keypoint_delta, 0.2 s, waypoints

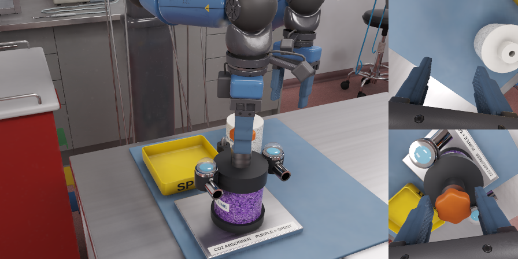R 84 358 617, 0 100 0, -11 0 -99, 58. L 216 391 848, -6 99 -10, -78 2 63, 58. Base. Camera 555, 0 49 87, 100 0 0

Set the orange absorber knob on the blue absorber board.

R500500501497501468503500527 L500500500 B500500500
